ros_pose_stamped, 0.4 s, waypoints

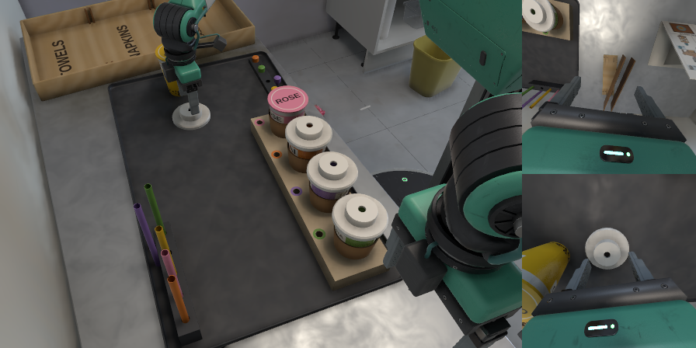R 637 -278 814, 0 0 -100, -10 100 0, 69. L 548 452 1097, 0 0 -100, 1 100 0, 99. Camera 764 569 1516, -23 -61 -76, -94 35 -1
right_pose: {position: {x: 0.6371, y: -0.2779, z: 0.8137}, orientation: {x: 0.049, y: -0.999, z: 0.001, w: 0.002}}
right_gripper: {position: 0.0689}
left_pose: {position: {x: 0.5480, y: 0.4515, z: 1.0966}, orientation: {x: -0.004, y: -1.000, z: 0.002, w: 0.002}}
left_gripper: {position: 0.0989}

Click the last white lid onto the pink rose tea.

right_pose: {position: {x: 0.6386, y: -0.2815, z: 0.8042}, orientation: {x: 0.047, y: -0.999, z: 0.003, w: -0.001}}
left_pose: {position: {x: 0.5472, y: 0.4519, z: 1.0967}, orientation: {x: -0.004, y: -1.000, z: 0.002, w: 0.002}}
